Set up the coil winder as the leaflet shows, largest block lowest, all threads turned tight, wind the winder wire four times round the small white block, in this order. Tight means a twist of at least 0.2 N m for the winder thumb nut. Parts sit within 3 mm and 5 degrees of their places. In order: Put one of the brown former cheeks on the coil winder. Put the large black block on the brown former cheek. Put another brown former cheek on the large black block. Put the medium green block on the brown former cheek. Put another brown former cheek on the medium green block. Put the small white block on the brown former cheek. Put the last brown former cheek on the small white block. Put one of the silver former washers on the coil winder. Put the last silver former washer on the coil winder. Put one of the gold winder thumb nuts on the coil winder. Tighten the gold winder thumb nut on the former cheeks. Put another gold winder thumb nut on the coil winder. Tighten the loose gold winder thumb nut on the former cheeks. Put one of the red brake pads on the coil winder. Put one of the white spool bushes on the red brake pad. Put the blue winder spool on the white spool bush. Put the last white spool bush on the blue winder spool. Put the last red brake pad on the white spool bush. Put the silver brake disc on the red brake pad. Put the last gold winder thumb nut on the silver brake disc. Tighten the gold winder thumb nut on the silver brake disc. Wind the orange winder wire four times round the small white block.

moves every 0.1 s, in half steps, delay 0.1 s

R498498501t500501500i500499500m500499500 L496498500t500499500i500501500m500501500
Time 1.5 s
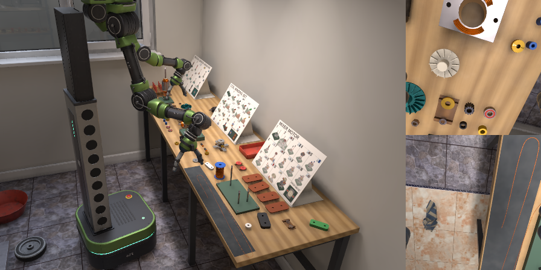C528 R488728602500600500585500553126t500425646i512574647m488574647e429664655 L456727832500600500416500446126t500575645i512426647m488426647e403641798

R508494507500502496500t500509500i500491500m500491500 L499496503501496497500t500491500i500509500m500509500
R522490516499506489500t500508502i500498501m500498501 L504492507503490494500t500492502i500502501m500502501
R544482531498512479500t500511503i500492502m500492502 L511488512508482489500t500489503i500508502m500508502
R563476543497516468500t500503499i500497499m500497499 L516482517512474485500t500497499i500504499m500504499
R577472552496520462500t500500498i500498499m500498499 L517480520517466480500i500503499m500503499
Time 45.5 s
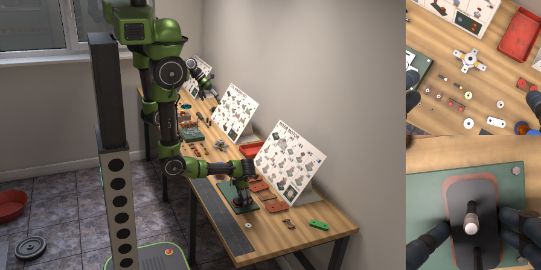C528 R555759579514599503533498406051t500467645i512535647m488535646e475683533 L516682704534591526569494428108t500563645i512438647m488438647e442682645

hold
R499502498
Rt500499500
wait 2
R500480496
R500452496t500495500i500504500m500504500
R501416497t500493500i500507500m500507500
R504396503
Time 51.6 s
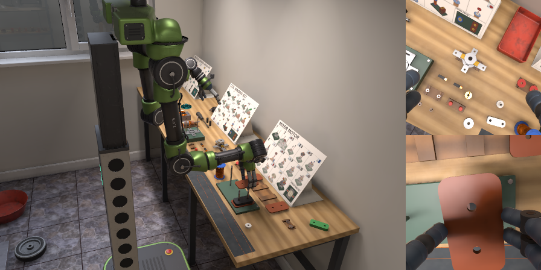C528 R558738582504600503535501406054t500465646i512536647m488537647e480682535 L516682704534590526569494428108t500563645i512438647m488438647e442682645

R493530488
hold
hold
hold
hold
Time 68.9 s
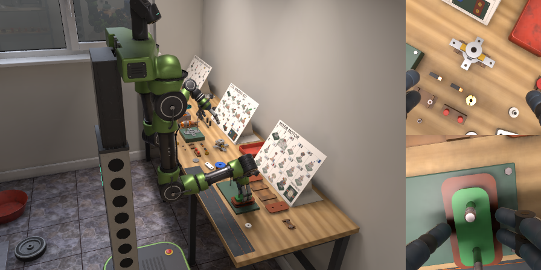C528 R556753579514599502531497405045t500468645i512530647m488531647e473712533 L516712704534591526569494428108t500563645i512438647m488438647e442712645

R516414496t500487500i500513500m500513500
R551432489500498504500
R586466484501498506500
R614504481500498509500
R625530480502496508500
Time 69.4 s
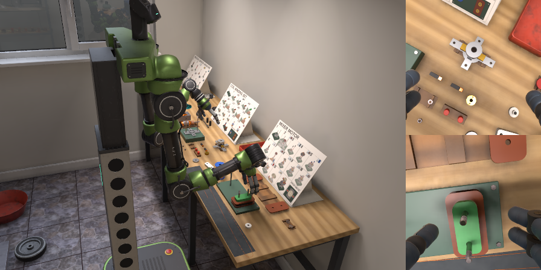C528 R564741578512599502532498405071t500455645i512543647m488543647e482712535 L516712704534590526569494428108t500563645i512438647m488438647e442712645

R625544480502496508500
R620554480501496506500
R610556481500498504500
R595558484500498504500
R572552487502498504500
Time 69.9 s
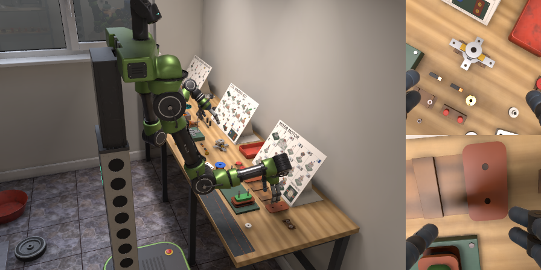C528 R588750574506600503535501406071t500455645i512544647m488544646e505706538 L516712704534591526569494428108t500563645i512438647m488438647e442712645

R549544490
R526528493
hold
R503506496
R501504497500500500500
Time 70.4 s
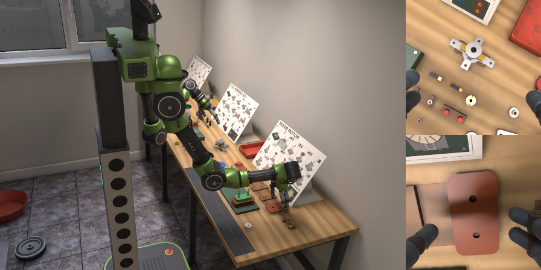C528 R597757573504600504535502407071t500455645i512544647m488544646e516702539 L516712704534591526569494428108t500563645i512438647m488438647e442712645

hold
R501502497
hold
R499510498
R499526498
R499538498
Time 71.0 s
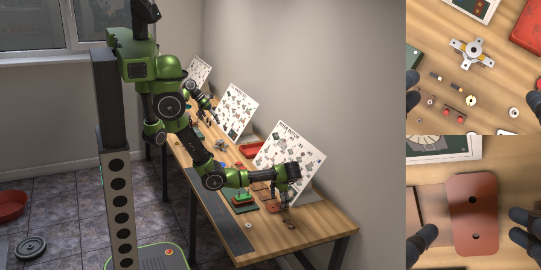C528 R597757573504600504535502407071t500455645i512544647m488544646e516702539 L516712704534591526569494428108t500563645i512438647m488438647e442712645

R499544498
R499536498
R499524498
hold
hold
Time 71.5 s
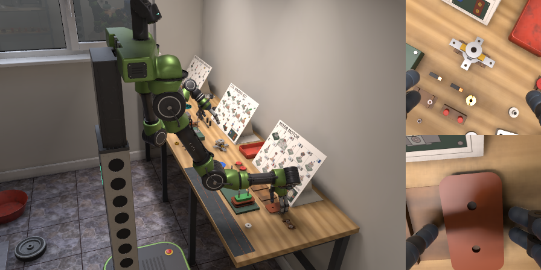C528 R597764573504600504535502406071t500455645i512544647m488544646e516702539 L516712704534591526569494428108t500563645i512438647m488438647e442712645

Rt500505500i500495499m500495500
hold
Rt500505500i500495500
Rt500505500i500495500m500495500
Rt500505500i500495500m500495500
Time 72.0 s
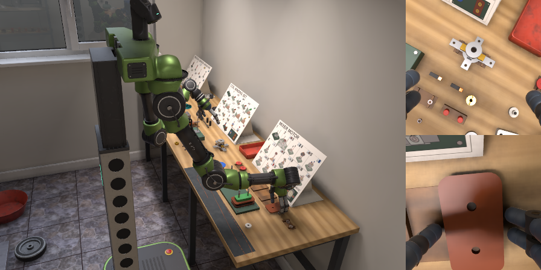C528 R597764573504600503535502406064t500460645i512539646m488542646e516702539 L516712704534591526569494428108t500563645i512438647m488438647e442712645

Rt500505500i500495500m500495500
Rt500505500i500495500m500495500
Rt500499500i500501500m500495500
Rt500499500
Rm500495500
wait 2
